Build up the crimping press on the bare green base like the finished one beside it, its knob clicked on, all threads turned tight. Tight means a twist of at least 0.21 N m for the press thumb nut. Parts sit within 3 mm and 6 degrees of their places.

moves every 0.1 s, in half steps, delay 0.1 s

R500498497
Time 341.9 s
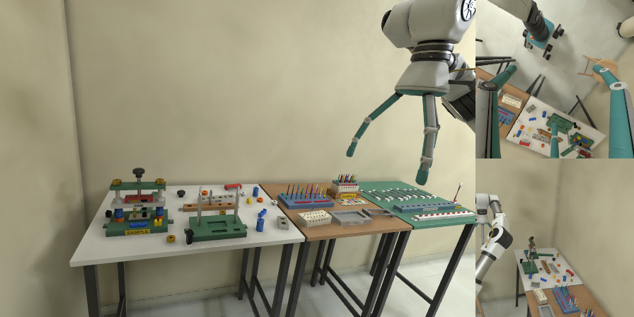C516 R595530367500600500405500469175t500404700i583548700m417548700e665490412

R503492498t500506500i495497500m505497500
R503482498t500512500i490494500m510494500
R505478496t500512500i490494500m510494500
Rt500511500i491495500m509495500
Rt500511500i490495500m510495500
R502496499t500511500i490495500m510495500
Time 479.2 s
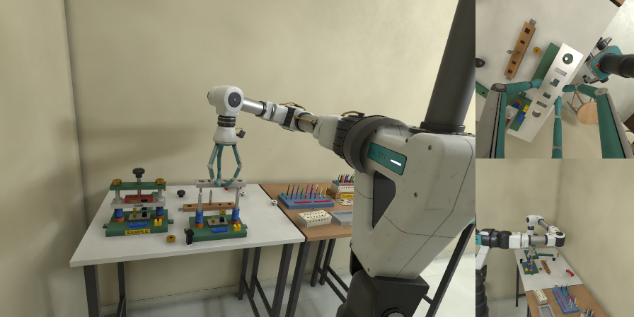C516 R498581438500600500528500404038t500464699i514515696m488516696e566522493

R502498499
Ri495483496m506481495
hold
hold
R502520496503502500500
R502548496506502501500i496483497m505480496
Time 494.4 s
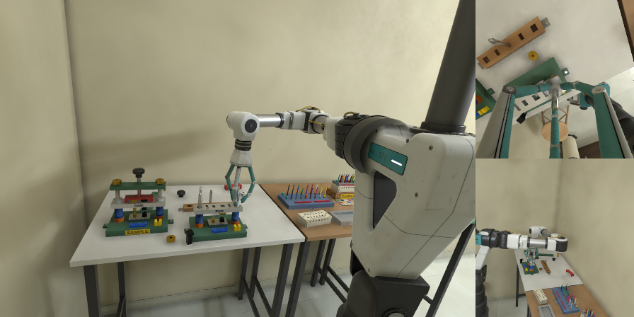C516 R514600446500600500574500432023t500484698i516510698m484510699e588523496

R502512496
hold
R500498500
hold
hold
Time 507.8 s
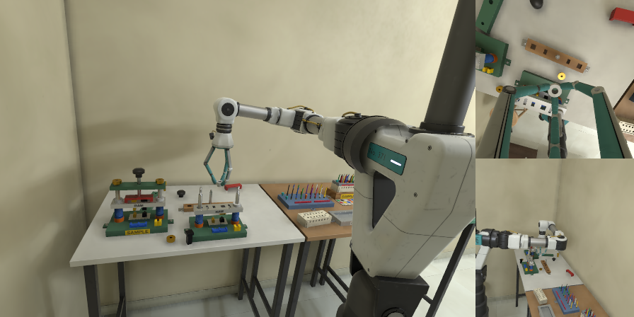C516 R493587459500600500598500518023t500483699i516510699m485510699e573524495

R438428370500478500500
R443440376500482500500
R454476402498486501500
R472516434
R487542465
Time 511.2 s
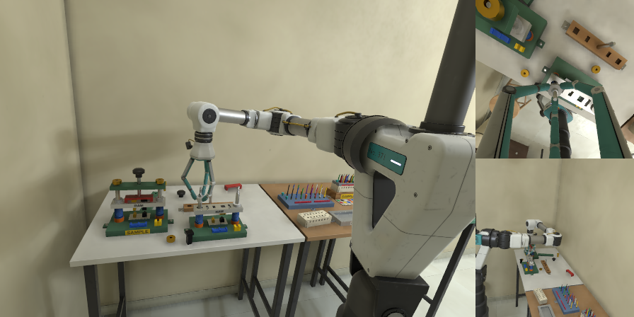C516 R481596435500600500595500531023t500482699i517509699m485509699e551529489

R502516496
hold
Rt500513496i484490494m514488494
hold
hold
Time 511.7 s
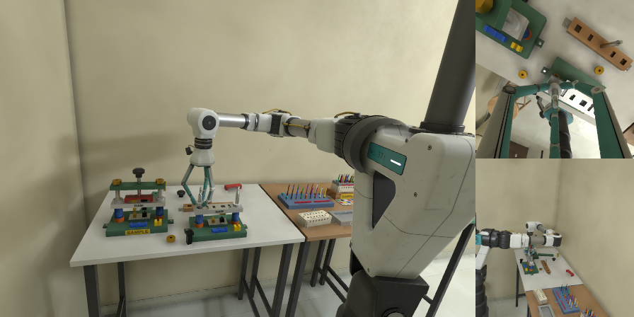C516 R481600435500600500595500531023t500482699i517509699m485509699e552529489

R500500497
R500504497
R500506497
R502506496e504494502
R502506496
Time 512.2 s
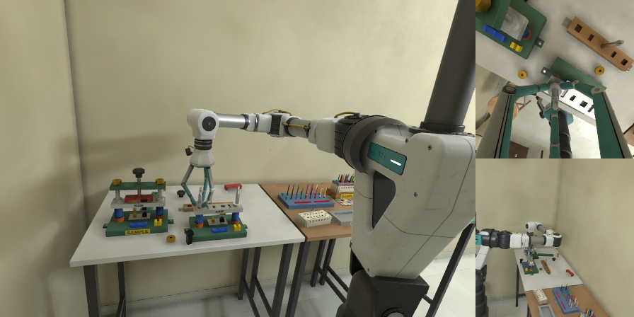C516 R481601435500600500595500531023t500483699i516509699m485509699e552529489

R503506498
R502506499
hold
hold
hold
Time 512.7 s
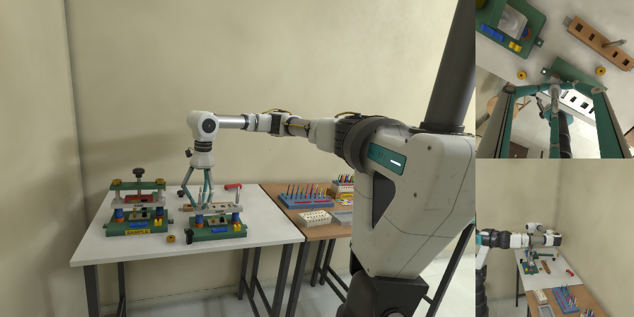C516 R481602436500600500595500531023t500482699i516509699m484509699e552529489

hold
Rt500507498i492494497m508494497
Rt500501500i500500501m501500500
Rt500499500i501500500m499500500
Rt500498500i501501500m499501500
Ri501501499m498500499
Rt500498500i502501500m498501500
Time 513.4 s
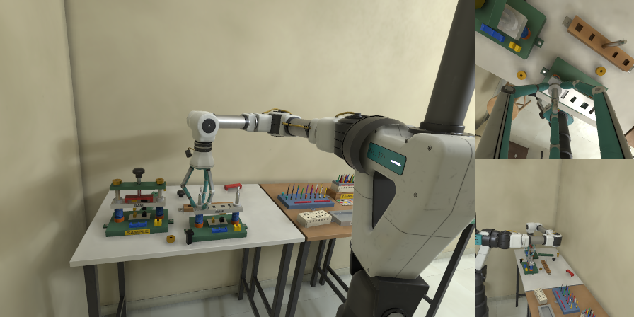C516 R481602436500600500595500531028t500480699i518511699m482510699e552529489

Rt500496500i504502500m496502500
Rt500496500
Rt500497500
Rm499501500
Rt500499500
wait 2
R503478498
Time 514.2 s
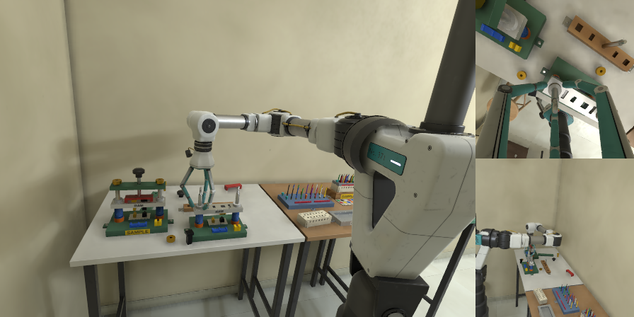C516 R481602436500600500595500531038t500475699i522513699m478513699e552529489

R503458498
R502432496
R503416498
R500406497
R502406496
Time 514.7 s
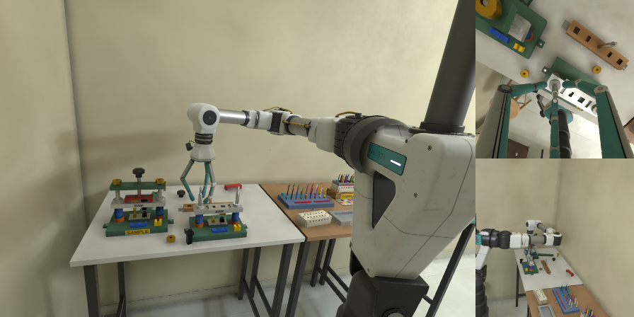C516 R481592435500600500595500531038t500475699i522513699m478513699e551526489

R503416498
R503430498
R503454498
hold
hold
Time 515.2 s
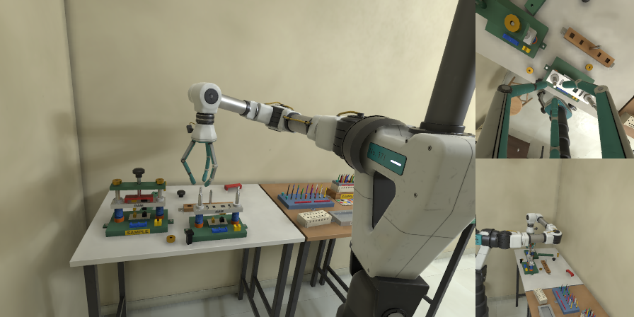C516 R481578436500600500595500531038t500475699i522513699m478513699e550523488

hold
hold
B500500501
B500499509
B501497524
B501495541
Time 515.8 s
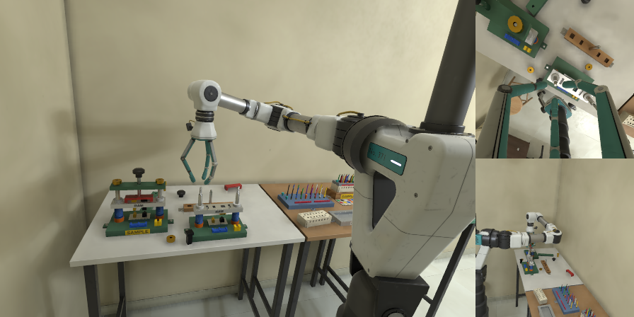C516 R480577434500600500595500533038t500475699i522513699m478513699e545523487

B501494555
B501493563
B502493566
B502493563
B502494556
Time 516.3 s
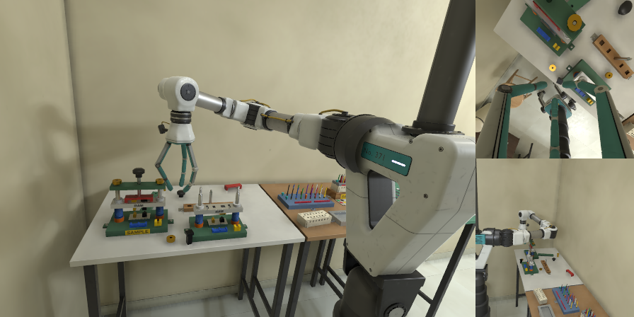C516 R463578411500600500585500552038t500475699i522513699m478513699e515523477

R503496498 B501495544
B501497528
hold
hold
hold
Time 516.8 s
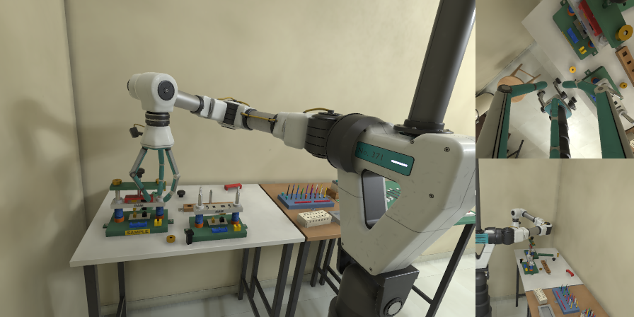C516 R456578397500600500579500562038t500475699i522513699m478513699e503523470

hold
hold
R505502521500496500500t500503500i497499500m503498500
R510508545503490500500t500503499i496498499m504498499
R513516577503484500500t500508498i490494497m510494497
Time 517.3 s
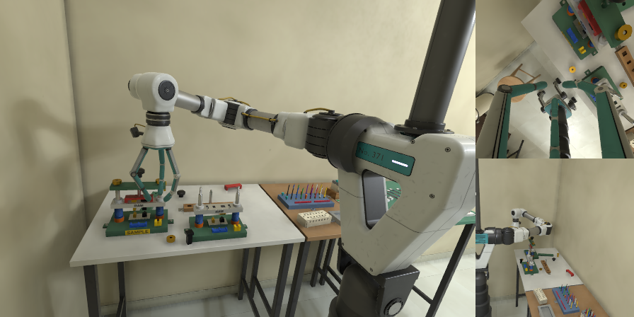C516 R457578399500600500578500562035t500476699i521512699m480512699e505523472

R517522599504478499500t500501500i499499500m501499500
R519528622504470499500t500504500i495497499m505497499
R521532638507462500500t500497502i504503502m496503502
R520534648510456500500t500498501i503502501m497502501
R518534652510452500500
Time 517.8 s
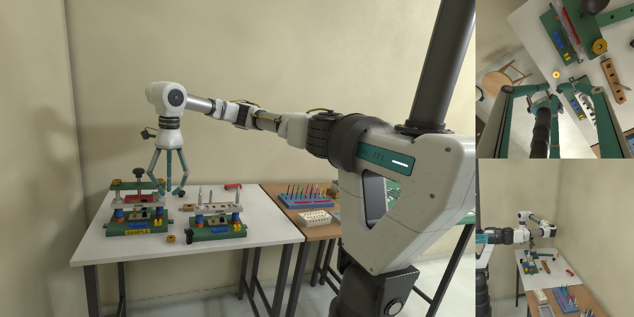C516 R460583421500600503565498576026t500480699i516510699m484509699e521523484

R509536653511450502500
R501536655511448502500
R491536655510446503500
R481536652511444505500
R467538649511444505500
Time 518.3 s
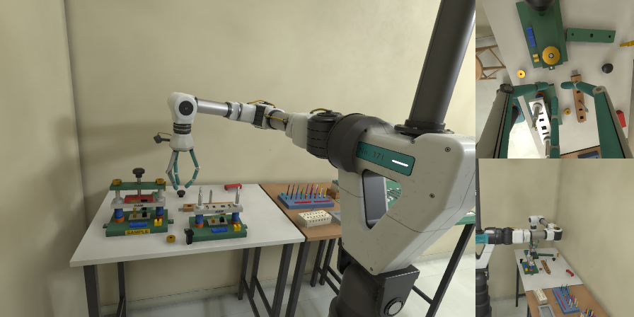C516 R460591452497600509535493593031t500478700i519511699m482511699e539522492

R458538646512444506500
R442538643510446507500
R432536638510446507500
R423536632509448509500
R416536627509450509500
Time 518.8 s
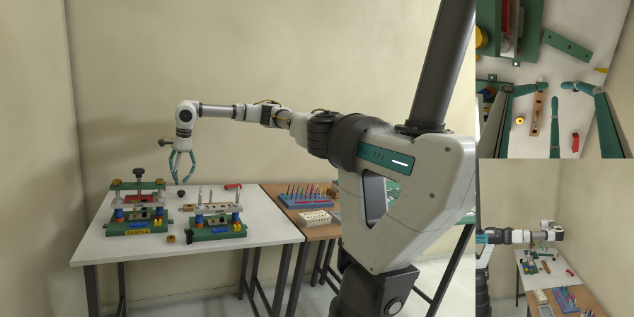C516 R449599481489599512499487599031t500478700i519511699m482511699e543521493

R413536622507454507500
R414536616507458507500
R423536605506464508500
R435536588505470506500
R454536563504478505500
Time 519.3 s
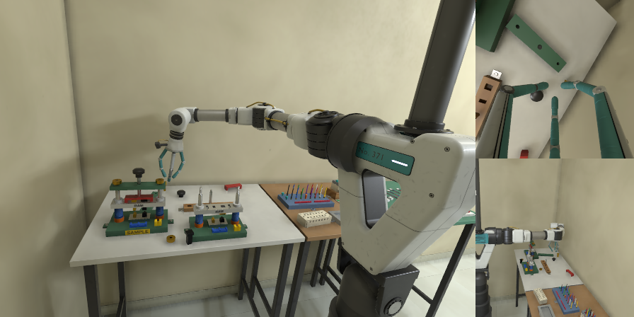C516 R431607505482598511471484594031t500478700i519511699m482511699e533525490

R471532538504486505500
R484524519
R496514508
hold
hold
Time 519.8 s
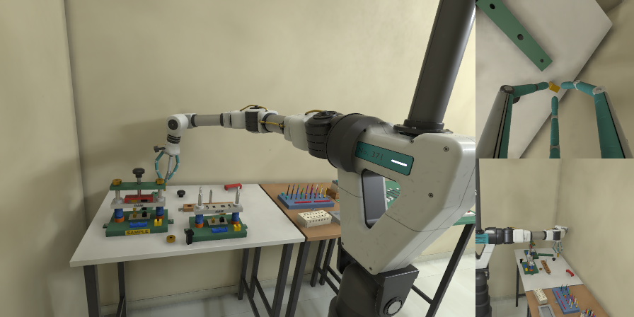C516 R426613512479597511464482592031t500478700i519511699m482511699e529527488

hold
R503498498
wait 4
R504496495
hold
hold
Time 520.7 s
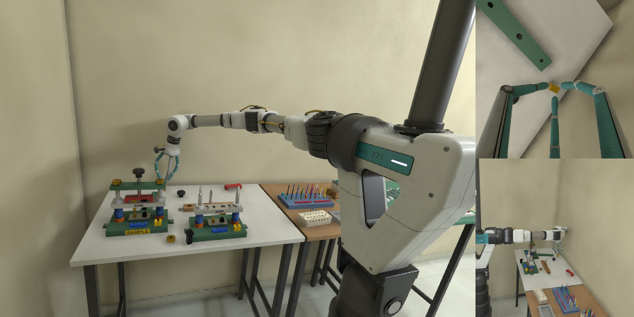C516 R425614512478597512464481591031t500478700i519511699m482511699e529527488

hold
R503510498
R502522496
R504528495
R505522496
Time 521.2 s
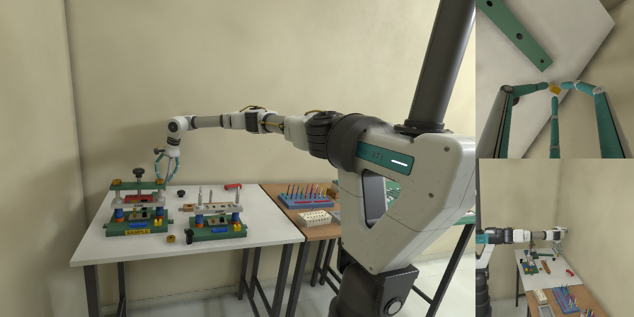C516 R426617512479597512464481591031t500478700i519511699m482511699e529528488

R503510498500500500500
hold
hold
R503498498t500503500i498499500m502499500
Rt500505500i496498500m504498500
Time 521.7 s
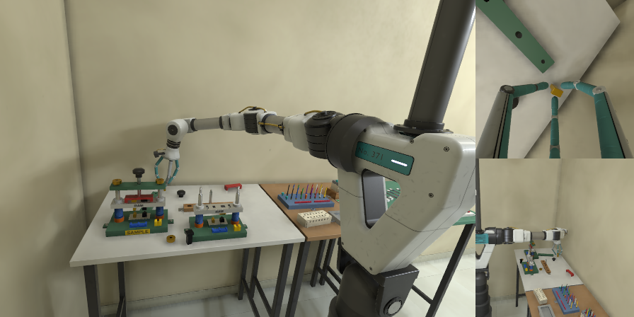C516 R426618511479597511464481591030t500479700i518511699m482511699e528528488

Rt500505500
Rt500505500i496498500m504498500
Rt500505500i496498500m504498500
Rt500505500i497498500m504498500
Rt500505500i501500500m499500500
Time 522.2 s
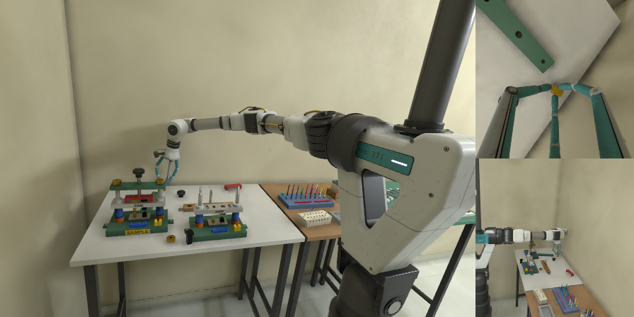C516 R426618511479597511464481591017t500487700i514508700m487508700e528528488

Rt500505500i501500500m499500500
Rt500506500
Rt500504498i493496498m507496498
Rt500508496i485492495m515492495
Rt500512494i480489492m520489492
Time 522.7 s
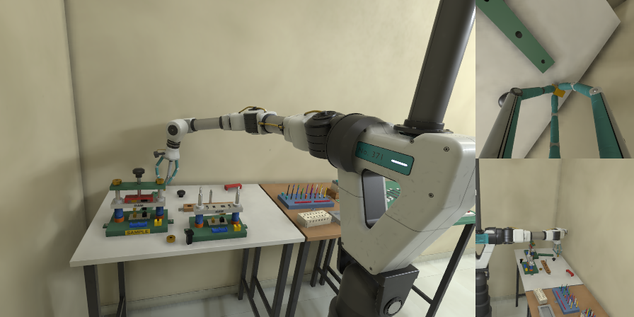C516 R426618511479597511464481591010t500494698i513506699m488506699e528528488

Ri482491493m518491493
Rt500510496m518491493
R503498498t500509497
hold
hold
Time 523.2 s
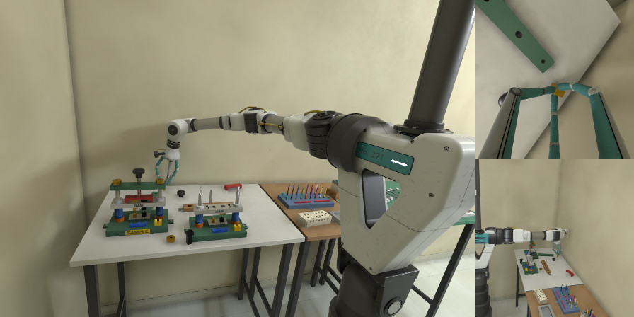C516 R426619511479597511464481591008t500496697i512505699m488505699e528528488

hold
R512480489
R522462476i482493493m518491493
R545448453500502500500
R565444429
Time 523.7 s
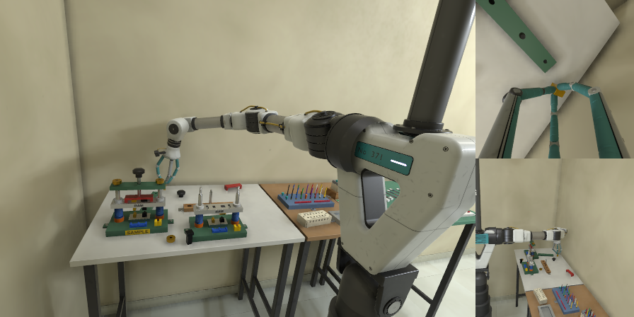C516 R428615509479597512464481591007t500496697i512505699m488505699e532526489

R587444408500504497500
R600446393t500508497i482493493m519492492
R608450383500504497500
R613452379500504497500
R614454378500504497500e572476515
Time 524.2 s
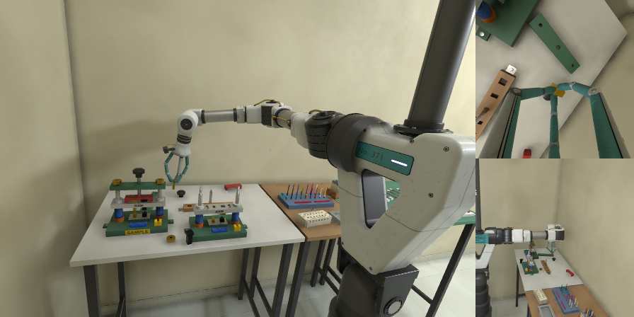C516 R446605489480597513466480592007t500496697i512506699m488505699e549518494

R614454378499506496500
R614454378
R614456378499506496500i481493493m520493493
R613456379499506496500
R613456379
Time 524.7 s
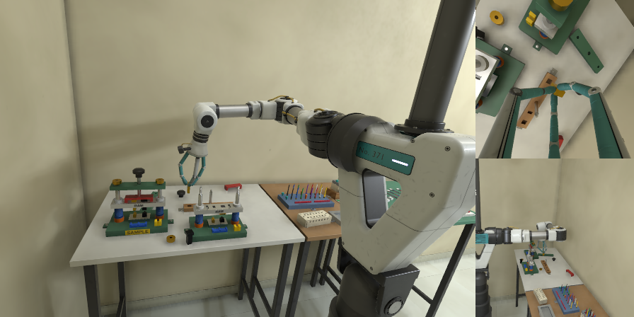C516 R469596465482597514470480593007t500496697i512506699m488505699e560514496

R611456381499504496500e524498502
R609458384499504496500
R600466393
R588478407t500507498m520493492
R569494431500502497500
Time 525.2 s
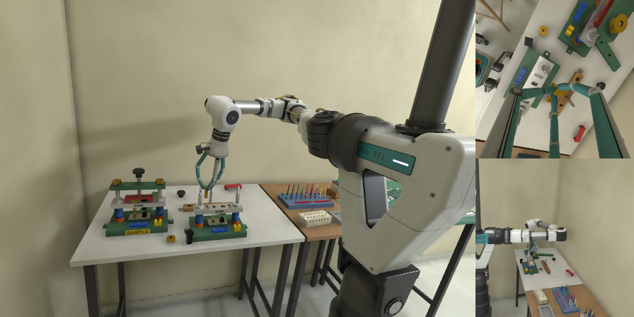C516 R489590443483598515471481594007t500496697i512506699m488505699e562514496

R547506452
R526512474
R512512486
R505508494499500498500
hold
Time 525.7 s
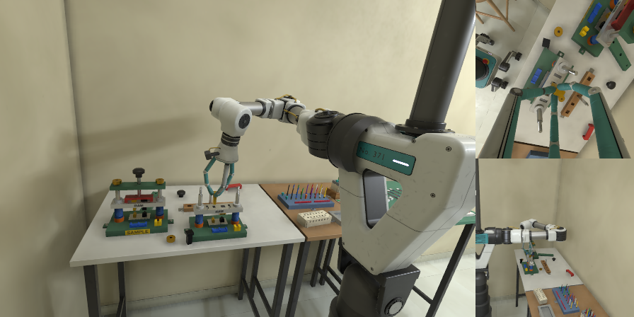C516 R495592437484598515472481594007t500496698i512506699m488505699e560514496

hold
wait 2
R503498498500502500500
R502502499500506500500
R502506499500510500500t500506498i480493493m521493492
R499508498500512500500
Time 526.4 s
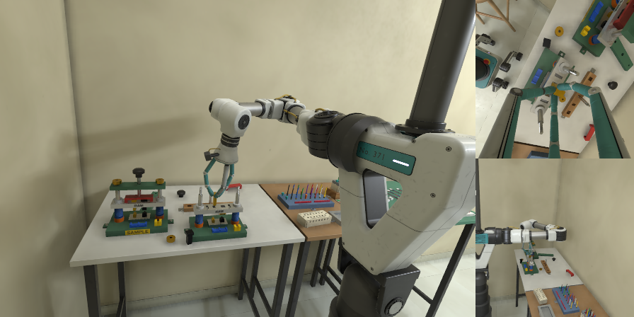C516 R495592437485598515474482595007t500496698i512506699m488505699e559514496

R499508498500510500500
hold
R502504499
R503504498
R503504498
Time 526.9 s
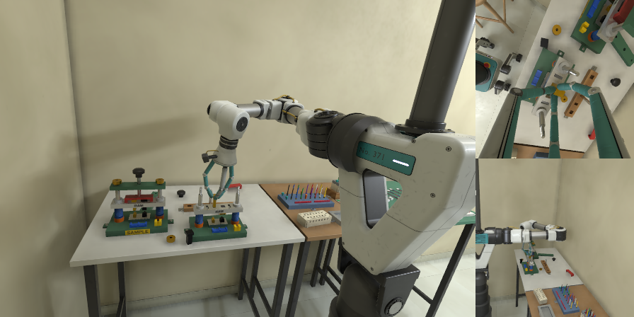C516 R494594437486598515478482596008t500496698i512505699m488505699e558514496

R503504498
R503504498
R503504498
hold
hold
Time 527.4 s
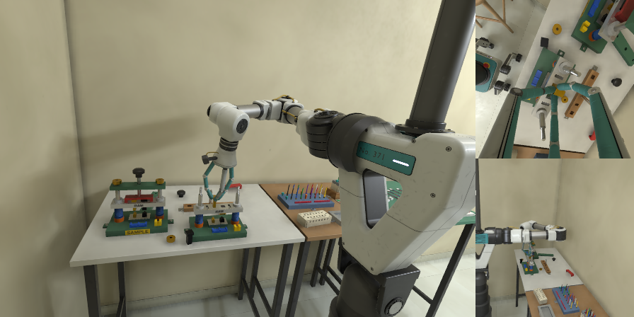C516 R495595437486598515478482596008t500496698i512505699m489506699e558514496

Rt500506498i479494492m522493491
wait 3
R502498499
hold
hold
R502518499
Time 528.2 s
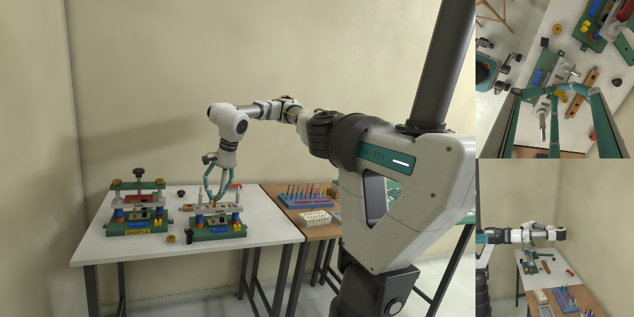C516 R495596437486598515478482596008t500496698i512505699m489506699e558514496

R502536499
R502540499
R502534499t500504499i484496494m516494494
Rt500502499i494499498m506498498
Rt500500499i500501500m500501500
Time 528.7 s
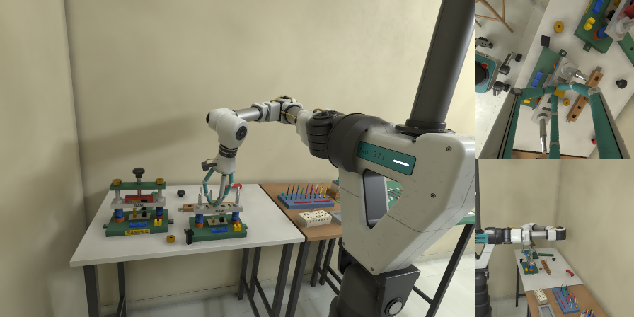C516 R495602437486598515478482596008t500495698i512505699m489505699e556514496

Rt500499500i501501500m499501500
Rt500498500i501501500m499501500
Rt500498500i502502500m498502500
R502498499t500492500i504504500m495504500
Rt500486501i506505500m493505500
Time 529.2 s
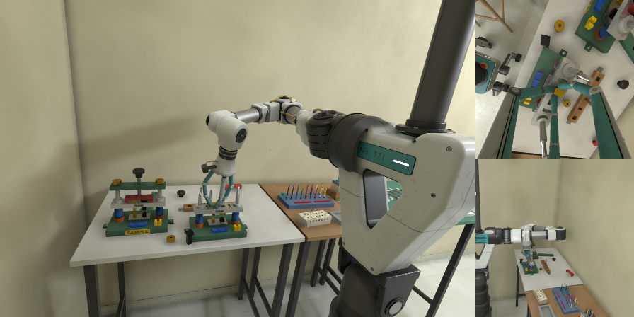C516 R494602437486598515478482596014t500492698i515507699m486507699e556514496

Ri504504500
Rt500489502i500501500m499501500
Rt500498500m502499500
Rt500501500
hold
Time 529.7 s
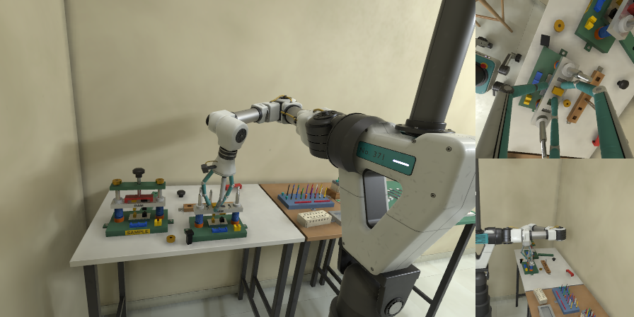C516 R494602437486598515478482596030t500478699i518510699m481511699e556514496

hold
hold
R502474496t500497500i503502500m497502500
R501450494499502498500t500495500i504503500m496503500
R502424479498504497500
R500420458494508495500
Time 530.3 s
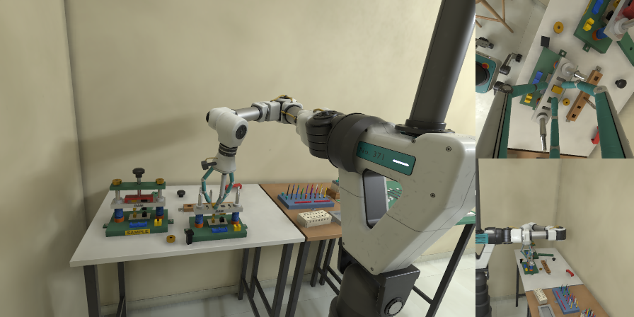C516 R494597436487598515479483596037t500475699i522513699m479513699e557514496

R495460425489512491500
R483514401486514488500
R455560407484516484500
R427582427483516487500
R414584453485516489500
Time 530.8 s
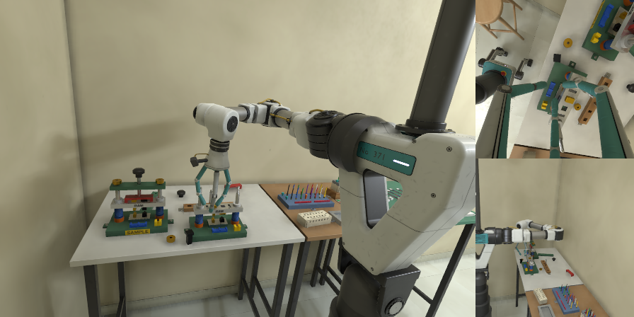C516 R489599420496600507487493599038t500474699i522513699m478513699e537522491

R418578475487512492500
R439566487491508494500
R461552494493506497500
R480536497
R493522497
